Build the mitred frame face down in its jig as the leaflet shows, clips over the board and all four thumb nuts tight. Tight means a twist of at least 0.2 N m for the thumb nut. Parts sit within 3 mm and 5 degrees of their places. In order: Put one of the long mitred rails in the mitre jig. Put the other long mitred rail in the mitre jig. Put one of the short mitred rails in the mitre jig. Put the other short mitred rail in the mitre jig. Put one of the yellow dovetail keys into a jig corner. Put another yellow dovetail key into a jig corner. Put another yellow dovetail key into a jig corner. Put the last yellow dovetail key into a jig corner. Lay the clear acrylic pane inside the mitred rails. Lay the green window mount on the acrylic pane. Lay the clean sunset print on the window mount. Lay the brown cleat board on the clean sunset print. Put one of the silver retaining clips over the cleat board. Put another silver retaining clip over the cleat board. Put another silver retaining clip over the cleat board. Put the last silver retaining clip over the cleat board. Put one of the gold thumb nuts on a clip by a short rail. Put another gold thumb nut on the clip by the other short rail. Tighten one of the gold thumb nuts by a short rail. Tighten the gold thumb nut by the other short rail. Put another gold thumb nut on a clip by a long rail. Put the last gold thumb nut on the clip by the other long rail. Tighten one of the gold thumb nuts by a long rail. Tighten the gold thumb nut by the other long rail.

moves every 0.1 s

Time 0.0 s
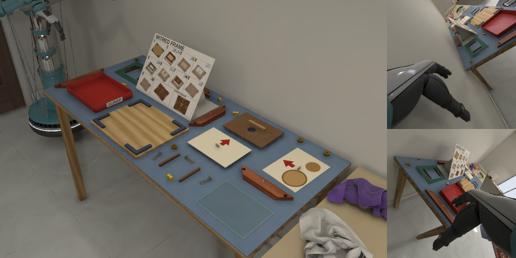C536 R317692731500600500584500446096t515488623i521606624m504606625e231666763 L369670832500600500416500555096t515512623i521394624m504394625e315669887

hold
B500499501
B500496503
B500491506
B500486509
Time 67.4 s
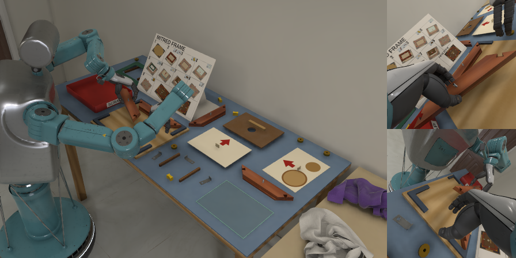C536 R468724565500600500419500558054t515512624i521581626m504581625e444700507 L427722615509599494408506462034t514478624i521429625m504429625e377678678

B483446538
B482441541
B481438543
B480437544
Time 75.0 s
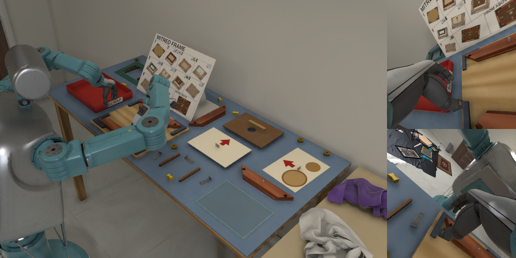C536 R452726550500600500427500431058t515510624i521583626m504583625e468683501 L407724618500600499471499404058t515490624i521417626m504417626e336680630

hold
B501499500
B503493500
B507485500
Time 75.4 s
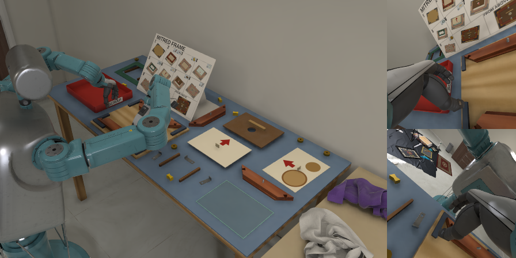C536 R454726549500600500427500431058t515510624i521583626m504583625e469683500 L409724618500600500471500404058t515490624i521417626m504417626e338680630

B510477500
B514470500
B517463500
B519456500
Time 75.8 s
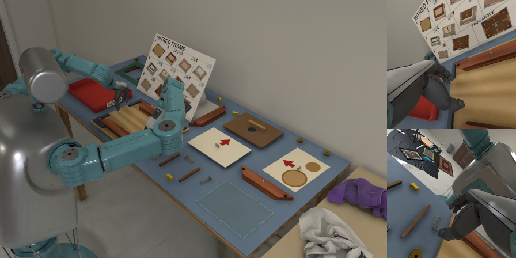C536 R468726543500600500427500431058t515510624i521583626m504583625e482683495 L424724612500600500471500404058t515490624i521417626m504417626e350680625

B521450500
B524446500
B526443500
B527440500
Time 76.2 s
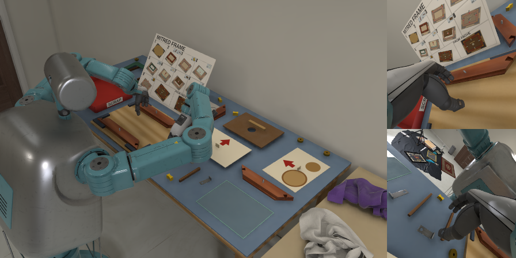C536 R493726533500600500427500431058t515510624i521583626m504583625e505683485 L448724601500600500471500404058t515490624i521417626m504417626e374680615

B528438500
B528437500
B528437500
B527438500
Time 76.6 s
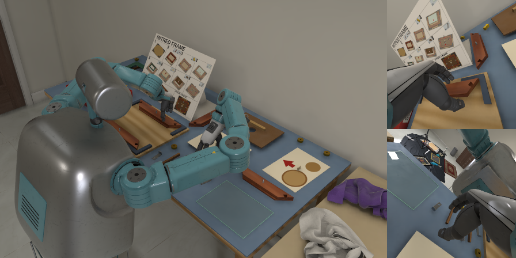C536 R521726521500600500427500431058t515510624i521583626m504583625e533683474 L476724590500600500471500404058t515490624i521417626m504417626e402680603

B527440500
B526442500
B524446500
B521452500
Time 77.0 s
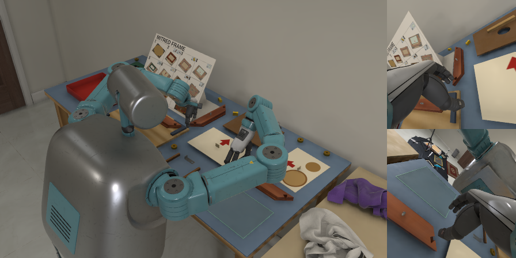C536 R546727511500600500427500431058t515510624i521583626m504583625e559683463 L502724579500600500471500404058t515490624i521417626m504417626e428680593

B519458500
B516463500
B513470500
B510477500
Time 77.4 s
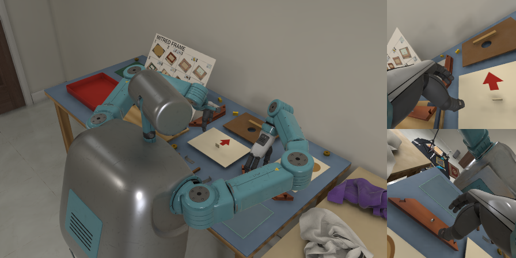C536 R562726504500600500427500431058t515510624i521583626m504583625e576683456 L517724573500600500471500404058t515490624i521417626m504417626e444680586

B507485500
B503493500
hold
hold
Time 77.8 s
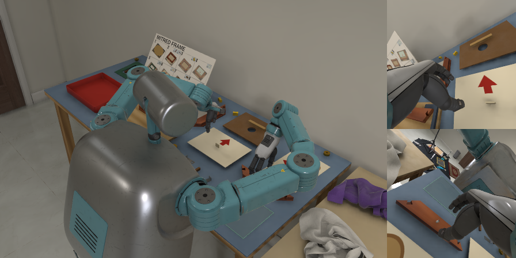C536 R564726503500600500427500431058t515510624i521583626m504583625e580683454 L519724572500600500471500404058t515490624i521417626m504417626e449680584

hold
hold
hold
hold
L505502516500487500500e507489496
